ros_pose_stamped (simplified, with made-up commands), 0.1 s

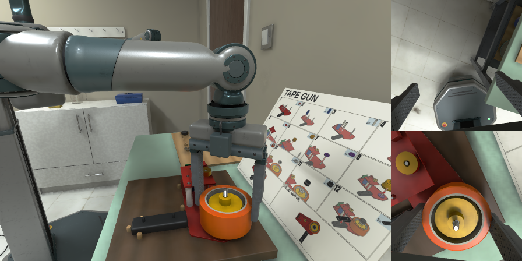R 302 -858 72, 0 0 -100, 46 -89 0, 103. L 590 -12 240, 0 0 -100, 0 -100 0, 128. Base. Camera 57 -1098 334, 57 77 -30, 80 -60 -3
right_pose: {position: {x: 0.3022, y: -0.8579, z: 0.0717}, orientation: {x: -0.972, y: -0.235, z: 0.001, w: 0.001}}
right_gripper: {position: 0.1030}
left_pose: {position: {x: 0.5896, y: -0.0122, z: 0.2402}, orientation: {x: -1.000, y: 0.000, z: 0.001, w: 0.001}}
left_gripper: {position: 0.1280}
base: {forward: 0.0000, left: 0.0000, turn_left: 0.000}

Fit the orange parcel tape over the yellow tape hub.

right_pose: {position: {x: 0.3021, y: -0.8576, z: 0.0715}, orientation: {x: -0.972, y: -0.235, z: 0.001, w: 0.001}}
right_gripper: {position: 0.0971}
left_pose: {position: {x: 0.5894, y: -0.0120, z: 0.2402}, orientation: {x: -1.000, y: 0.000, z: 0.001, w: 0.001}}
base: {forward: 0.0001, left: 0.0000, turn_left: 0.000}
